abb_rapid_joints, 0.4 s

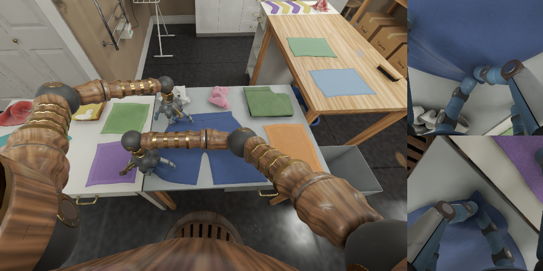R joints -15 52 -85 83 51 -90 89, 401 307 832, 0 0 -100, 99 13 0, 0, tips 0 -8 178, 116 0 177, 0 12 178, -115 0 177. L joints 40 75 -112 81 77 -66 44, 722 248 826, 0 0 -100, -100 3 0, 0, tips 0 11 175, 116 0 177, 0 -10 174, -115 0 177. Torso joints 442. Base. Head 5 58. Camera 107 10 1671, 52 4 -85, 9 -100 0
T_ROB_R: MoveAbsJ [-15.0,51.5,-84.8,83.3,51.0,-89.7,88.9], vmax, fine, tool0;
T_ROB_R: g_MoveTo 0.3;
T_ROB_R: Set_thumb [0.0,-7.7,178.5];
T_ROB_R: Set_index [115.9,0.0,176.6];
T_ROB_R: Set_middle [0.0,12.2,178.1];
T_ROB_R: Set_ring [-114.8,0.0,176.7];
T_ROB_L: MoveAbsJ [40.5,74.6,-112.0,81.0,77.0,-66.5,44.3], vmax, fine, tool0;
T_ROB_L: g_MoveTo 0.4;
T_ROB_L: Set_thumb [0.0,10.5,174.8];
T_ROB_L: Set_index [115.9,0.0,177.0];
T_ROB_L: Set_middle [0.2,-9.5,173.6];
T_ROB_L: Set_ring [-115.5,0.0,177.4];
Set_torso [441.8];
Set_base [0.0,0.0,0.0];
Set_head [5.0,58.0];

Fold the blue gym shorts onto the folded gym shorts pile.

T_ROB_R: MoveAbsJ [-11.4,51.8,-84.7,89.2,51.5,-93.7,89.9], vmax, fine, tool0;
T_ROB_R: g_MoveTo 0.0;
T_ROB_R: Set_thumb [0.0,24.4,153.8];
T_ROB_R: Set_index [115.8,0.0,176.5];
T_ROB_R: Set_middle [0.1,-30.6,141.5];
T_ROB_R: Set_ring [-115.6,0.0,176.7];
T_ROB_L: MoveAbsJ [39.9,75.4,-110.7,82.2,77.5,-68.0,46.4], vmax, fine, tool0;
T_ROB_L: g_MoveTo 0.0;
T_ROB_L: Set_thumb [0.0,-12.8,157.7];
T_ROB_L: Set_index [116.0,0.0,176.4];
T_ROB_L: Set_middle [0.4,23.1,147.0];
T_ROB_L: Set_ring [-116.0,0.0,177.1];
Set_base [-0.1,-0.1,0.0];
Set_head [4.9,58.0];
